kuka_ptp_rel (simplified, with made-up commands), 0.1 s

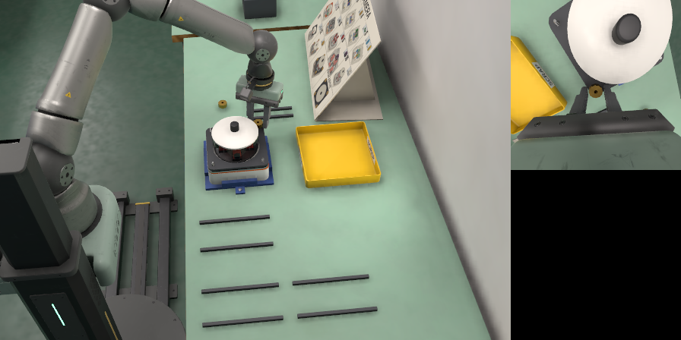R joints 25 48 -52 95 39 63 112, 297 -465 885, -6 6 -100, 38 92 3, 30. Torso joints 482. Base. Camera -815 -398 1912, 67 -3 -74, -8 -100 -3

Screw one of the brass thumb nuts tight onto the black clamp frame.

PTP_REL {A1 1.46, A2 -0.85, A3 2.61, A4 -0.57, A5 -2.78, A6 -0.32, A7 -10.00}
